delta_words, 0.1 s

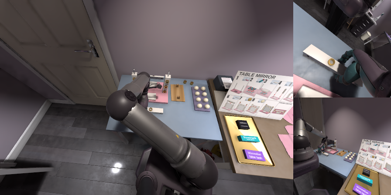R -9 704 345, 1 100 5, -9 5 -99, 52, tips 15 13 124, 23 80 125, 7 81 126, -10 40 66, -21 39 60. Base. Camera 745, 0 85 53, 100 0 0

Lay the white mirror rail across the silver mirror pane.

R down 11 near 1 tipaway 0 close 11t500506500i500495500m500494500r500500500l500500500
